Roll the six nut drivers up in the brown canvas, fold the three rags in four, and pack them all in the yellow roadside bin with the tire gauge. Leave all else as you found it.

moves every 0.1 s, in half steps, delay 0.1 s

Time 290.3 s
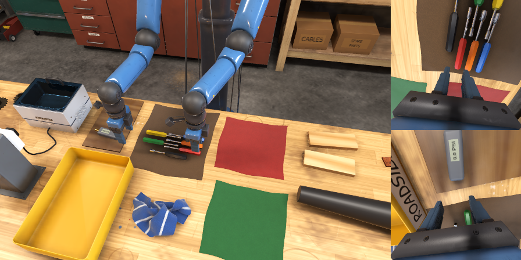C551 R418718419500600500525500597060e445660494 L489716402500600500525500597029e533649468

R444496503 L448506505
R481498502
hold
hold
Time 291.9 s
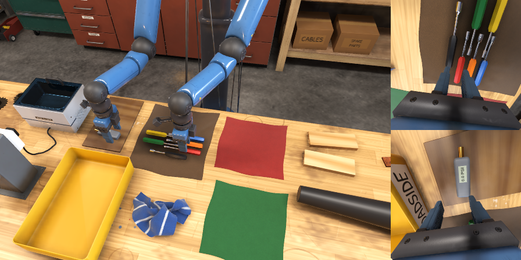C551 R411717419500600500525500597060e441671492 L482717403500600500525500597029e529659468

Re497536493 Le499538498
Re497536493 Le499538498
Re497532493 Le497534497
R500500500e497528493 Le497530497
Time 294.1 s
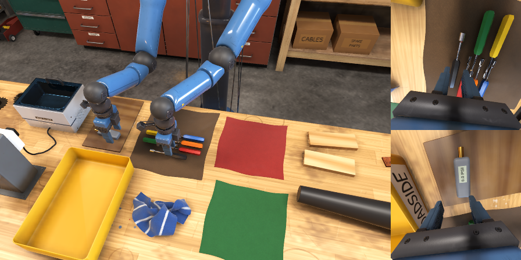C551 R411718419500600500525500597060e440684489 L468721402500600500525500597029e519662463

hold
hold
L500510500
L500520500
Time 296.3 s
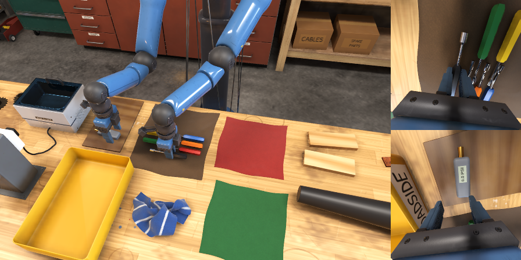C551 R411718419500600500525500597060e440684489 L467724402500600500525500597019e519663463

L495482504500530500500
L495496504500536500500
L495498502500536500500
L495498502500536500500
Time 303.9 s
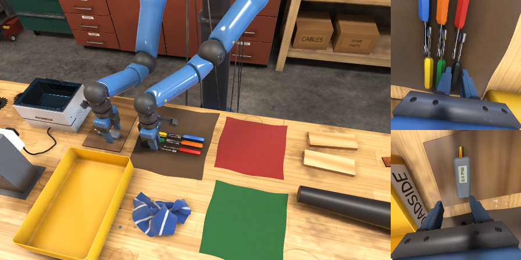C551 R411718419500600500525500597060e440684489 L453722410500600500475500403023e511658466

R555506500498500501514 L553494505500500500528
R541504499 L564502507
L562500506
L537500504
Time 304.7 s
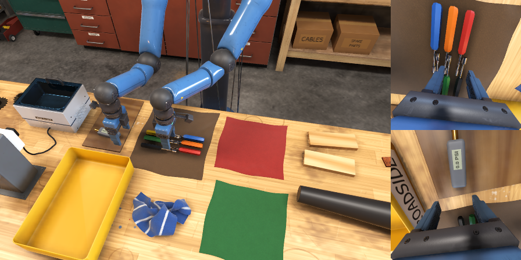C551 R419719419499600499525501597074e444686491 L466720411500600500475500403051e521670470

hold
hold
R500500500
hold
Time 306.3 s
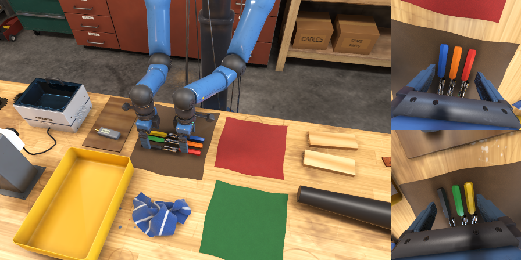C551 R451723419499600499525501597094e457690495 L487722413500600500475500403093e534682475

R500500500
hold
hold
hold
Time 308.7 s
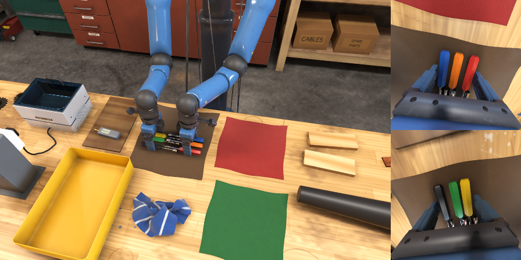C551 R451729419500600500525500597078e457690497 L487728413500600500475500403077e534682476

R500500500500500500496 L500500500500500500496
hold
hold
R501498502500500500496 L501500502500500500496
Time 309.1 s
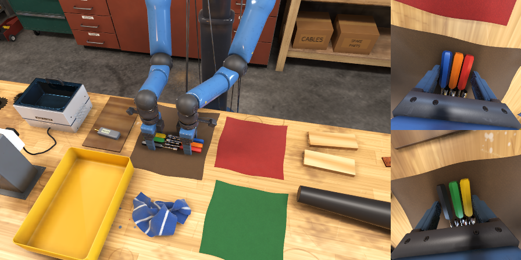C551 R451729419500600500525500597074e457690497 L487729413500600500475500403073e534682476

hold
hold
R500500500500500500496 L500498500500500500496
hold
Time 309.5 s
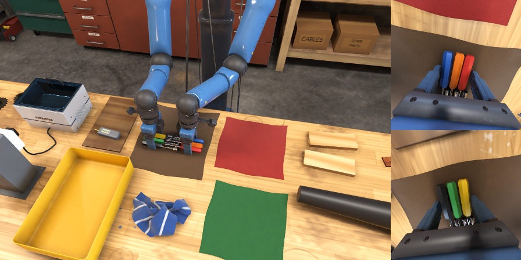C551 R451729419500600500525500597066e457690497 L487729413500600500475500403065e534682476

R500500500500500500496 L500500500500500500496
L500500500
hold
hold
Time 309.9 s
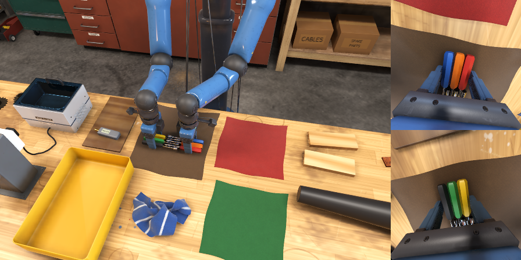C551 R451729419500600500525500597062e457690497 L487729413500600500475500403062e534682476

hold
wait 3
R500498500499500498504 L500500500500500500504
hold
R500500500500500500508 L500500500500500500508
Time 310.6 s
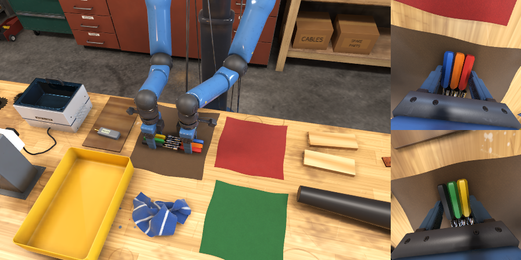C551 R451728419500600500525500597064e456690497 L487729413500600500475500403062e534682476

hold
hold
hold
R500500500500500500504 L500498500500500500504
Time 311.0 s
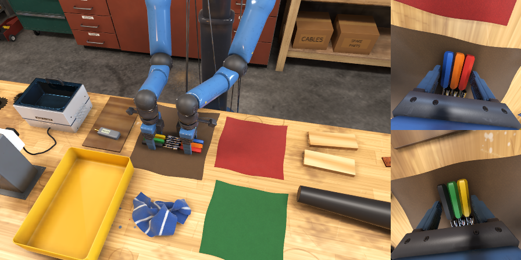C551 R451729419500600500525500597070e457690497 L487729413500600500475500403070e534682476

hold
R500492500 L500494500
R500482500 L500484500
R500476500 L500474500
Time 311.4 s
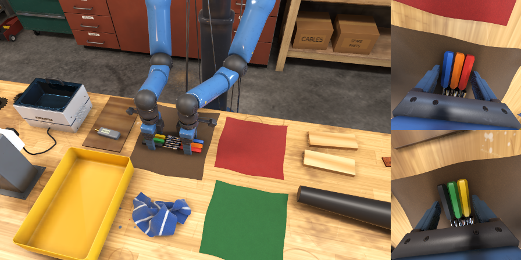C551 R451727419500600500525500597074e457690496 L487728413500600500475500403074e534682476

R501476502 L501472502
R501480502 L501480502
L500490500
hold
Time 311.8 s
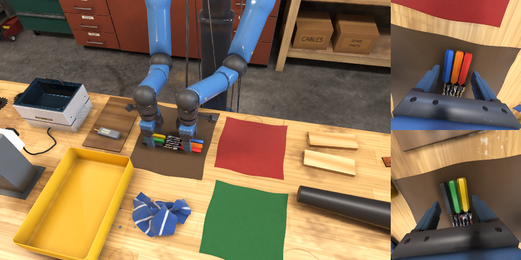C551 R451723419500600500525500597074e456690495 L487723413500600500475500403074e534682475

hold
hold
R496498480500500500492 L496500480500500500492
R491498460500500500484 L492498458500500500485
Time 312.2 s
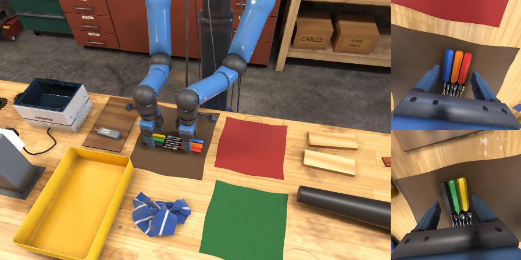C551 R451723418500600500525500597074e456689494 L487723411500600500475500403074e533681474

R489498450 L492498447
R489498450500500500487 L490500448500500500485
R488496453 L490498448
R489496455498500501492 L491496449498500501493
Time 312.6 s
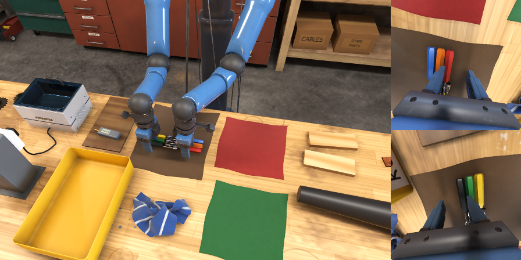C551 R448723407500600500525500597052e455683484 L485723399500600501475501403051e529672465

R491496454 L491496449
R491496454498500501492 L491496449500500500492
R490496452 L490498448
R490498456 L492498451
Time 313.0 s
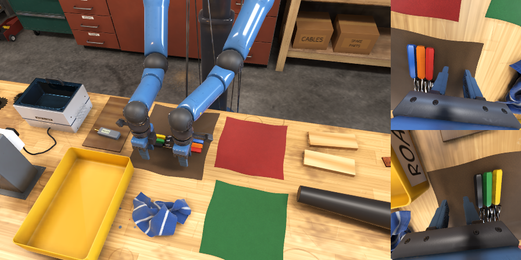C551 R446722397500600500525500597036e454676475 L483722388500600501475501403036e525659455

R495498474 L496498471
R499498492
hold
hold
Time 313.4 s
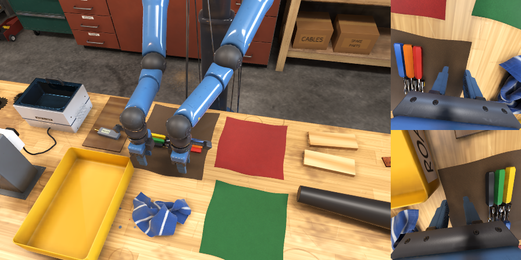C551 R445722393500600499525501597036e453674472 L482722384500600501475501403036e524653451

hold
R500502500
R500510500e500508500 L500510500e501512502
R500522500e500520500 L500522500e501524502
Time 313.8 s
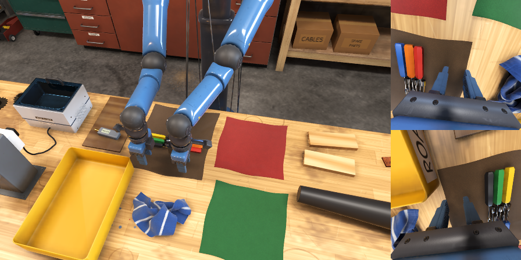C551 R445723393500600499525501597036e453674473 L482723384500600500475500403036e524654452

R501526502e499528498 L500528500e500530500
R500518500e499522498 L500518500e500522500
L500506500
hold
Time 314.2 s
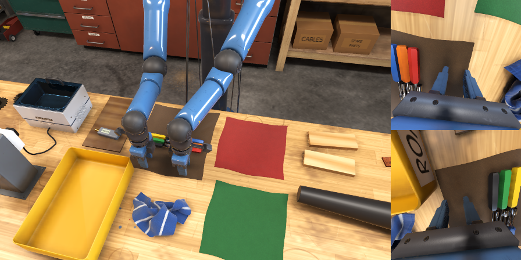C551 R445727393500600499525501597036e453679472 L482727384500600501475501403036e524658451

hold
R501500502
hold
R500502500 L500502500
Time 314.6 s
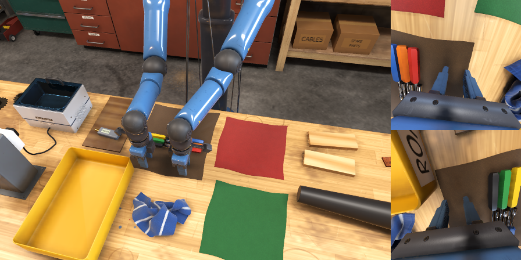C551 R445727393500600499525501597036e453679473 L482727384500600500475500403036e524658451

R500506500 L500506500
R500510500 L499508498
R500510500 L499510498
R500508500 L499508498
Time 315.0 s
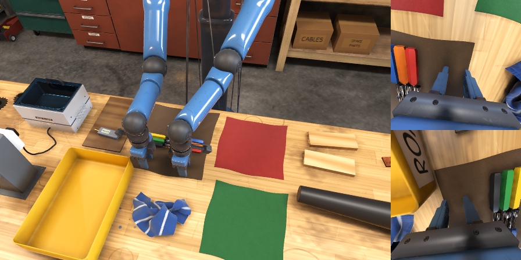C551 R445729393500600499525501597036e453679473 L482729384500600500475501403036e523657451

R500504500
hold
hold
R500500500 L500502500
R500502500
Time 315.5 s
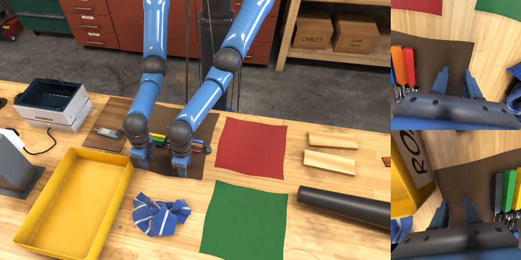C551 R445729393500600499525501597036e453679473 L482730384500600500475501403036e523656450

L500502500
hold
R501500502
hold
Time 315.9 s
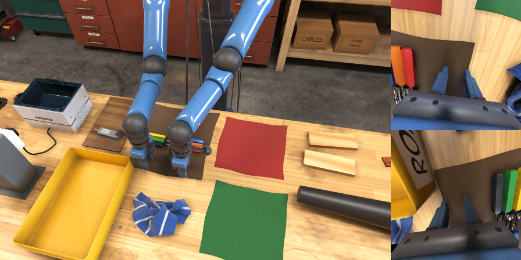C551 R445730393500600499525501597036e453679473 L482730384500600500475501403036e523655450

hold
R500500500
hold
R500500500
hold
R500500500 L501502502
R500502500
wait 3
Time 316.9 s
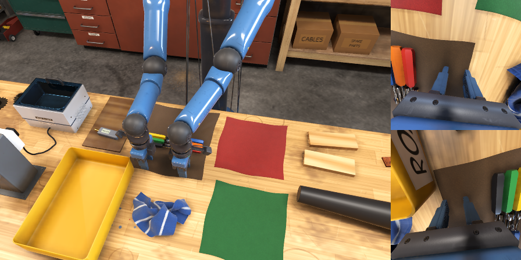C551 R445730393500600499525501597036e453679473 L482730384500600500475500403036e523656450

hold
L500502500
hold
R500502500
R500504500 L500504500
hold
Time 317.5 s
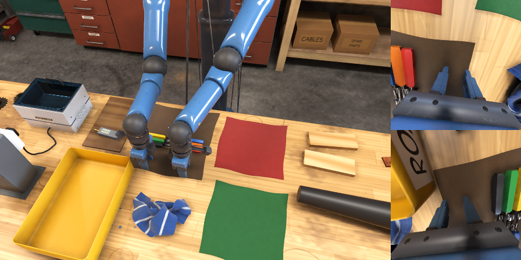C551 R445730393500600499525501597036e453679473 L482730384500600500475500403035e523655450

hold
R501504502500500500495 L501504502500500500495
R502504504500500500490 L502504504500500500490
R502504505502500499490 L502504505
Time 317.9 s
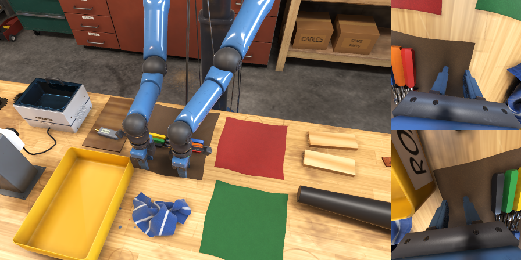C551 R445730393500600499525501597036e453679473 L482730384500600500475500403036e523657451

R502502505502500499490 L501504506502500499490
R501502506500500500490 L501504506500500500496
R501502506500500500490 L501502506500500500490
L503502507502500499490
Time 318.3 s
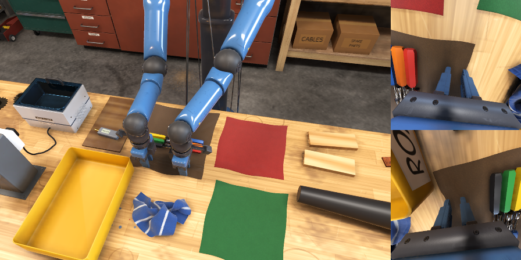C551 R446730394500600499525501597017e453680474 L482730385500600499475499403026e524659452

R502502504500500500497 L502502505502500499490
R502502505 L502502504500500500497
R501502506500500500493 L501502506500500500492
R501502506500500500493 L501502508500500500493
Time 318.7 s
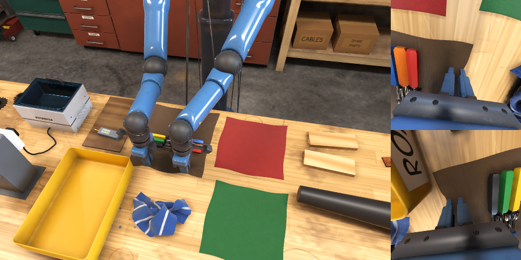C551 R446730395500600499525501597006e453681475 L482730386500600500475500403007e525661453

R501502508500500500495 L502502510
L503502507502500499495
hold
L500502500500500500500
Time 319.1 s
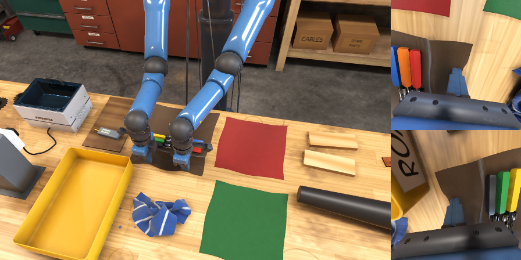C551 R446730396500600499525501597000e454682476 L483730387500600500475500403000e525663454

hold
hold
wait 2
R500496500 L500496500
R500492500 L500492500
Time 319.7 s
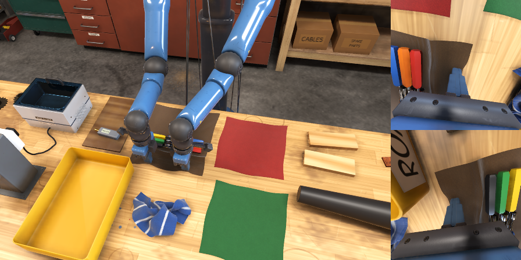C551 R446730396500600499525501597000e454682476 L483730387500600500475500403000e525663454

R500488500 L500490500
R500486500 L500488500
R501486502 L500486500
R501488502 L500486500
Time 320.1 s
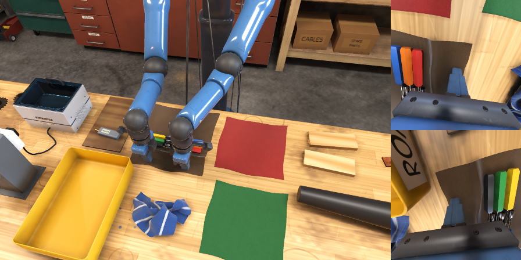C551 R446728396500600499525501597000e454681475 L483728387500600500475500403000e525664454

hold
hold
hold
R501506502 L501506502
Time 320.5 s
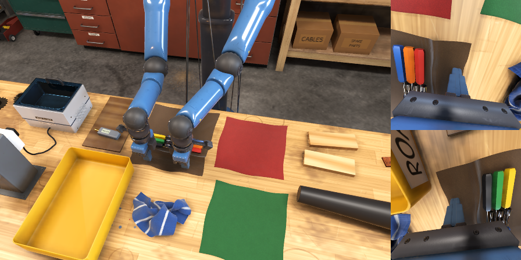C551 R446727396500600499525501597000e454681475 L483727387500600500475500403000e525664455

R502514504 L501514506
R502518505 L501518508
R501516506 L501516506
hold
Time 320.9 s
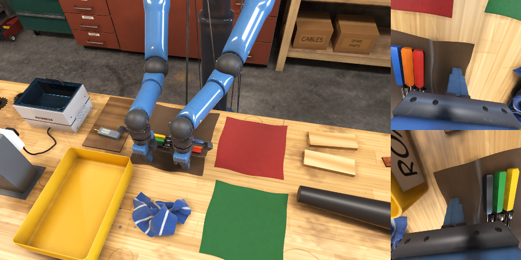C551 R447730397500600499525501597000e454682477 L483730388500600500475500403000e526665455

R500502500 L500502500
R500502496 L500504496
R499502492 L499502492
R497502488 L497502488
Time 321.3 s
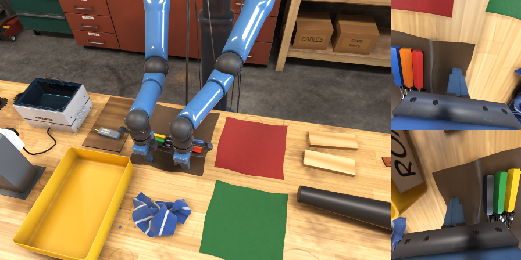C551 R446730397500600499525501597000e454682476 L483730388500600500475500403000e525664455

R496502486 L497502488
R497502488 L497502488
R497502488 L499502487
R497502488 L499502487
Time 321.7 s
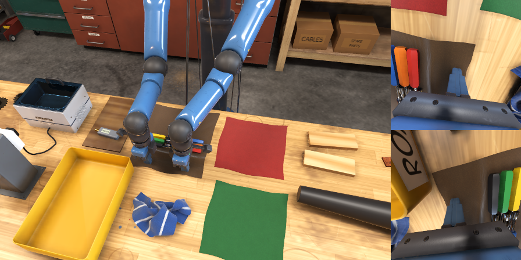C551 R446730394500600499525501597000e453680474 L482730385500600500475500403000e524659452

R498500490 L497502488
R498494495 L498494495
R498486496500500500518 L499486498500500500518
R500486500 L501488502
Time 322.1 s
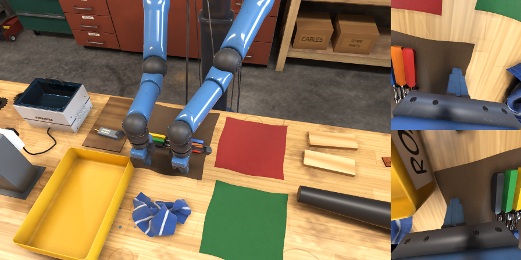C551 R445729393500600499525501597000e453679472 L482729384500600500475500403000e523657451

R502492504500500500537 L502492504500500500537
hold
R502498504500500500540 L500498500500500500540
R502500504500500500533 L501498502500500500540
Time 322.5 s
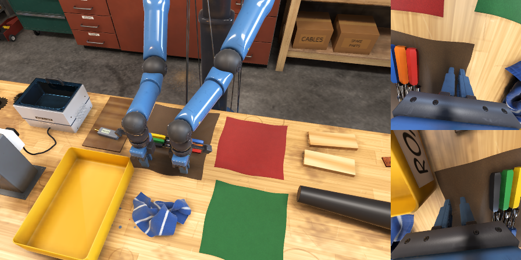C551 R445728393500600499525501597036e453679473 L482728384500600500475500403026e524657451

L499498503500500500529
R501500502
hold
hold
hold
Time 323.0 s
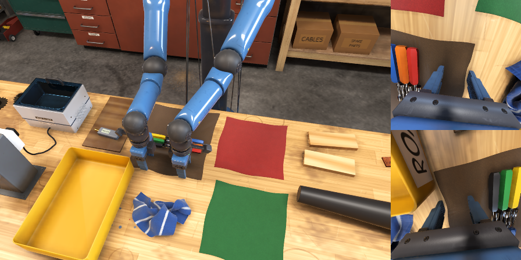C551 R446728394500600499525501597055e453679473 L482728384500600500475500403055e524658451

R505500502 L507502501500500500497
R512502501500500500495 L512504501
R514504503 L513504501
R512504503 L513504501
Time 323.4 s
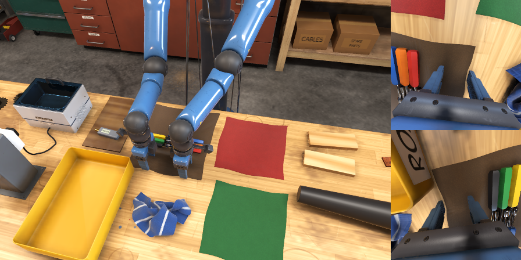C551 R448729394500600499525501597055e454680473 L484729385500600500475501403052e525660452

R507506501 L509504500
R502506499 L503508501
R500508500 L500508500
R500508500 L500508500
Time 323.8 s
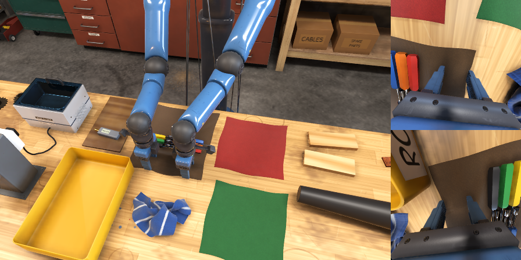C551 R449730394500600499525501597050e455680474 L485730384500600500475500403052e526661452

L500506500500500500497
hold
hold
R500504500500500500495 L501506502500500500492
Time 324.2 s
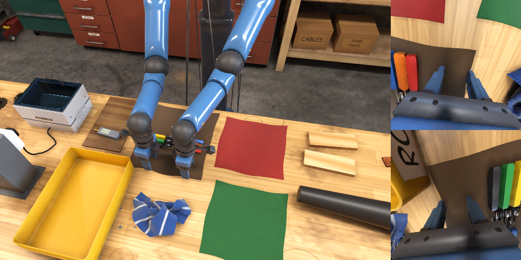C551 R449730394500600499525501597050e454680473 L485730384500600500475500403049e526661452

hold
R501504502
hold
hold
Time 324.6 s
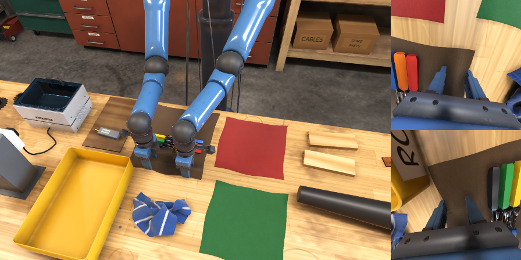C551 R449730394500600499525501597045e455680474 L485730384500600500475500403044e526661452

hold
R500504500500500500496 L501506502502500499497
hold
R500504500 L502504504
hold
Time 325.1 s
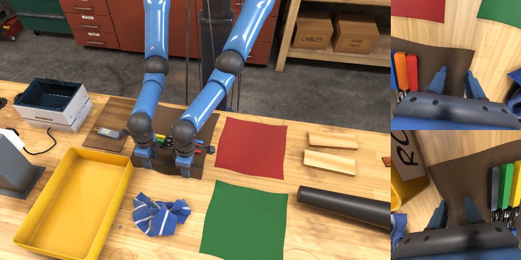C551 R449730394500600499525501597041e455680474 L485730385500600500475500403041e526661452

hold
hold
R501504502500500500496 L501504502500500500496
hold
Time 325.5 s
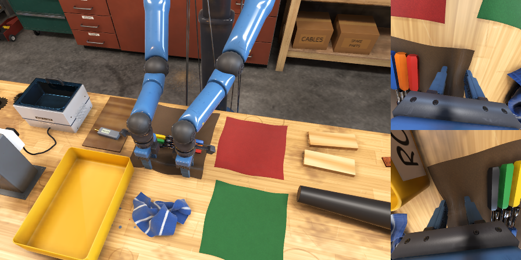C551 R449730394500600499525501597041e455680474 L485730385500600500475500403037e526662453

L501504502
hold
hold
hold
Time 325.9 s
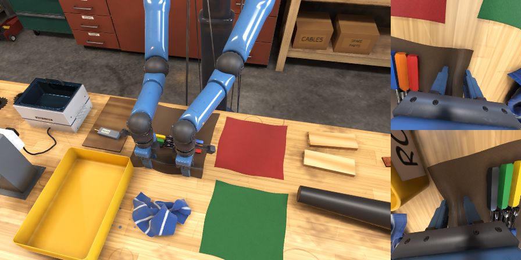C551 R449730395500600499525501597037e455680474 L485730385500600500475500403037e526662453

R499504503500500500496 L501504502502500499496
L502504504
hold
hold
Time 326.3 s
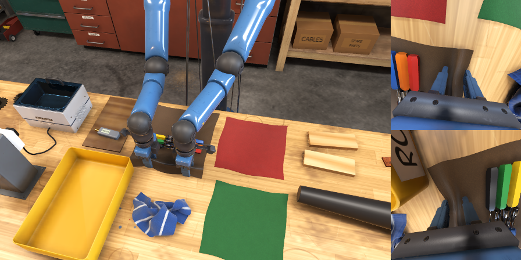C551 R449730395500600499525501597033e455680474 L485730385500600500475500403037e526662453

hold
hold
R501504502500500500496 L501504502500500500496
hold
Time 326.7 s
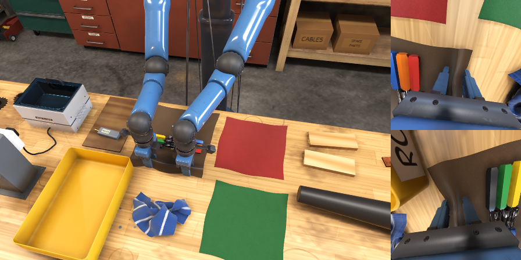C551 R449730395500600499525501597033e455680474 L485730385500600500475500403029e526663453

hold
hold
R500504500500500500496 L501504502502500499496
R501504502
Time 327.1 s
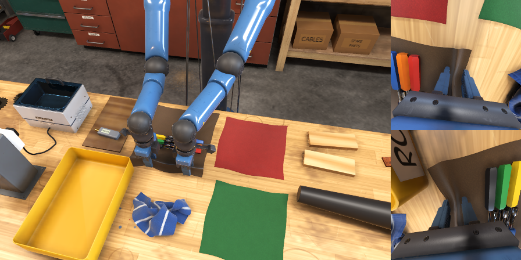C551 R449730395500600499525501597025e455681474 L485730385500600500475500403025e526663453

L501504502
hold
hold
hold
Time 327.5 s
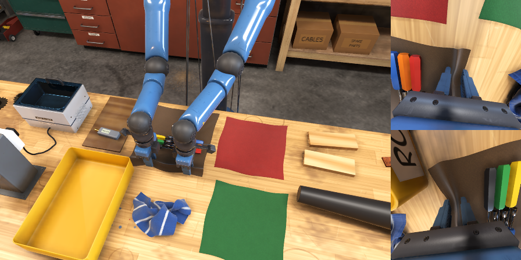C551 R449730395500600499525501597025e455681475 L485730385500600500475500403025e526663453

hold
hold
hold
hold
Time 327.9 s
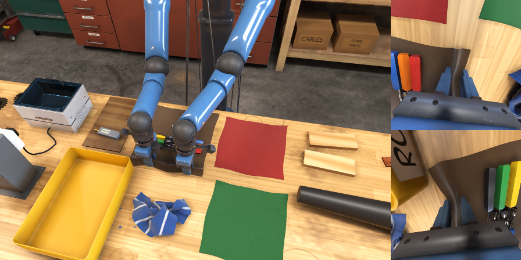C551 R449730395500600499525501597025e455681475 L485730385500600500475500403025e526663453

hold
hold
hold
hold
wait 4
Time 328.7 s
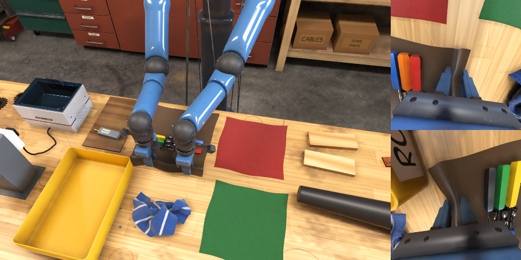C551 R449730395500600499525501597025e455681475 L485730385500600500475500403025e526663453

R501504502500500500496 L502504504500500500496
R499504503500500500490 L502504504500500500490
R500504504500500500490 L502504504502500499490
L502504504502500499496
